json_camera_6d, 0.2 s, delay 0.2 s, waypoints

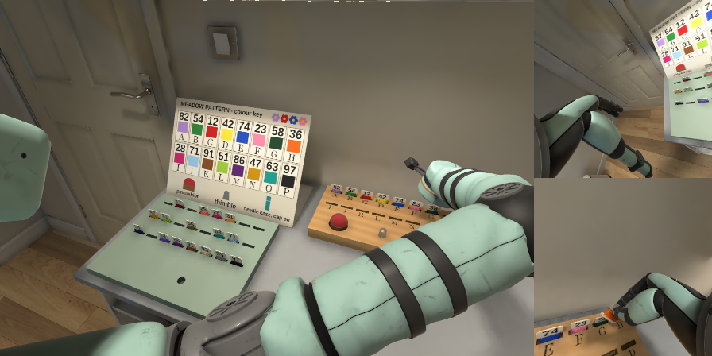R 419 41 792, 2 43 90, 92 -35 15, 0, tips 13 35 104, 14 43 105, 5 38 53. L -437 -5 545, 5 81 59, 36 54 -76, 81, tips 13 10 103, 18 -89 104, 3 -90 105. Base. Camera 639, -5 -80 -59
{"right": {"position": [0.419, 0.041, 0.792], "rotation": [-0.381, -0.833, 0.402, 0.924, -0.352, 0.147], "gripper": 0.000, "thumb": [0.013, 0.035, 0.104], "index": [0.014, 0.043, 0.105], "middle": [0.005, 0.038, 0.053]}, "left": {"position": [-0.437, -0.005, 0.545], "rotation": [0.930, -0.253, 0.266, 0.364, 0.536, -0.762], "gripper": 0.081, "thumb": [0.013, 0.010, 0.103], "index": [0.018, -0.089, 0.104], "middle": [0.003, -0.090, 0.105]}, "base": [0.000, 0.000, 0.000]}

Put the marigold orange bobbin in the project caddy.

{"right": {"position": [0.437, 0.038, 0.796], "rotation": [-0.559, -0.695, 0.452, 0.828, -0.493, 0.266], "gripper": 0.000, "thumb": [0.018, 0.049, 0.097], "index": [0.017, 0.030, 0.099], "middle": [0.005, 0.037, 0.053]}, "left": {"position": [-0.437, -0.005, 0.546], "rotation": [0.930, -0.253, 0.266, 0.364, 0.536, -0.762], "gripper": 0.081, "thumb": [0.013, 0.010, 0.103], "index": [0.018, -0.089, 0.104], "middle": [0.003, -0.090, 0.105]}, "base": [0.000, 0.000, 0.000]}
